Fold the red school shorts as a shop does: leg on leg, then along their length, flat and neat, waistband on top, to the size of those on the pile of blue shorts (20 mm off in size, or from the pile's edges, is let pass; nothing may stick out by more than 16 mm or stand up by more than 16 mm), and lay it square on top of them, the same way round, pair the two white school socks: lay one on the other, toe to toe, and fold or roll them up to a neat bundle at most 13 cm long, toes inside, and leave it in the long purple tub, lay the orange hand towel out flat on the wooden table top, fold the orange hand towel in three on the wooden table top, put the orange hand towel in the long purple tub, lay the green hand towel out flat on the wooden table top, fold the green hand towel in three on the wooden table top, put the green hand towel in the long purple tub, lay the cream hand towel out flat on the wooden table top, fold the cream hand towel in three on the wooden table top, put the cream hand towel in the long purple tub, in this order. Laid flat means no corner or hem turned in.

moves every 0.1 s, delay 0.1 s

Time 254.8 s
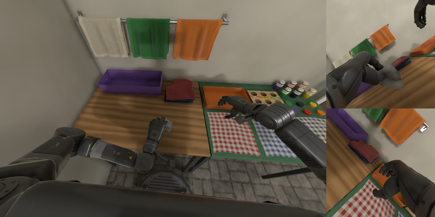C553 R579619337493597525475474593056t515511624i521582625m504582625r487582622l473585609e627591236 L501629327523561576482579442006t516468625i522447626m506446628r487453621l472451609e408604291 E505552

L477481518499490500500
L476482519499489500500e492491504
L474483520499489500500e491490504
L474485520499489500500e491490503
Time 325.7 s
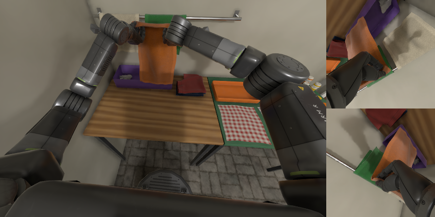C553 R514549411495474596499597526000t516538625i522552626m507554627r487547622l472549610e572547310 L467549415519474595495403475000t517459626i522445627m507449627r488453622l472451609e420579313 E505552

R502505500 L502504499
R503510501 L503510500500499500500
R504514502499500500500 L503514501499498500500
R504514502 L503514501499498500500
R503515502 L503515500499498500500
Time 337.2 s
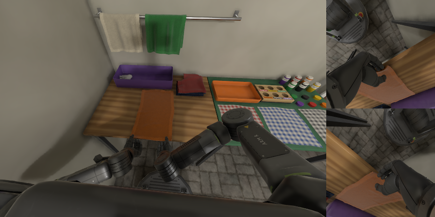C553 R505651308494529595502596471021t515529624i521565625m504565625r487564622l473567609e570591301 L458651311501529596500404529020t515471624i521436625m504435625r487435621l473433609e392613243 E505552

R500491494 L501491494
R500486497 L501486497
R500484498 L501484498
R501488500 L501488500
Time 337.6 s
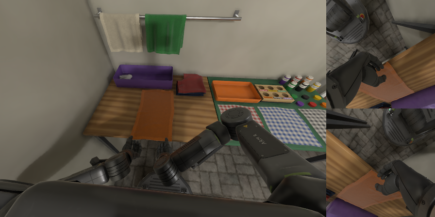C553 R505646305495529595502596471020t515529624i521565625m504565625r487564622l473567609e568590302 L458646308501529596500404529020t515471624i521436625m504436625r487435621l473433609e391612242 E505552

hold
hold
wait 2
R503496504t500497500i500503500m500503500r500504500l500504500 L501497502500499499500t500504500i500496500m500496500r500496500l500496500
R505492508t500491500i500509500m500509500r500510500l500509500 L501494504500497498500t500509500i500491500m500491500r500491500l500491500e504503498
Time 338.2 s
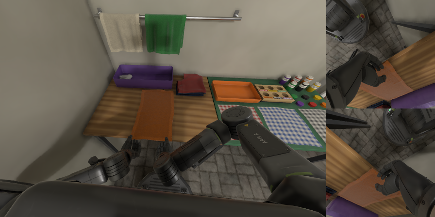C553 R505644305495529595502596471020t515529624i521565625m504565625r487564622l473567609e568589302 L458644309501529596500404529020t515471624i521436625m504436625r487435621l473433609e391612242 E505552

R507489511t500486500i500514500m500514500r500514500l500513500 L502492506500496497500t500514500i500486500m500486500r500486500l500487500
R508488513t500487500i500512500m500512500 L502491506500495496500t500513500i500487500m500488500r500488500l500489500
R510487515r500507500l500507500 L502490507501494495500t500508500i500492500l500492500
R511486517501500500500i500503500m500503500l500504500 L502490508501493494500
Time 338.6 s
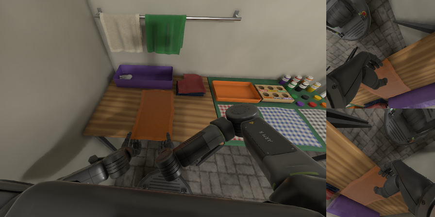C553 R507641309495529595502596471045t515517624i521577625m504577625r487578622l473579609e572586303 L458642310497529596495404529045t515483624i521423625m504423625r487422621l472421610e393614242 E505552

R512486519 L501490509500492493500
R513485520501500500500e517480503 L501490510500491493500
R515485522e520478502 L501492510500490492500
R516485524502500501500e522479500 L501493511500489491500
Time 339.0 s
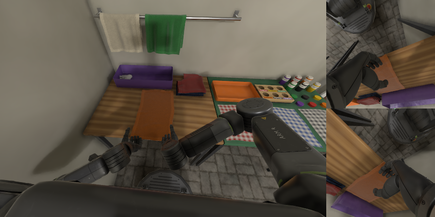C553 R512635317495528596502596472052t515513624i521580625m504580625r487580622l472583609e579579304 L458638314489529595482405527052t515487624i521420625m504420625r487420621l472417610e396616244 E505552

R518485526 L500494511500488490500
R519485526502500500500 L500494512500487490500
R520485527502500500500 L500495512500486489500
R521486527503500500500 L500495513500486488500
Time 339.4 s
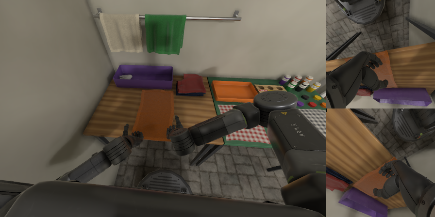C553 R519628328495526596502597474052t515513624i521580625m504580625r487580622l472583609e591569303 L457636319476532592463410522052t515487624i521420625m504420625r487420621l472417610e402620245 E505552

R521486527503500500500e522481493 L498496512499486488500
R521487526503500500500e519481493 L497496512499486489500
R520488525503500500500 L497496512499486489500
R520489525503500500500 L497496512499486489500
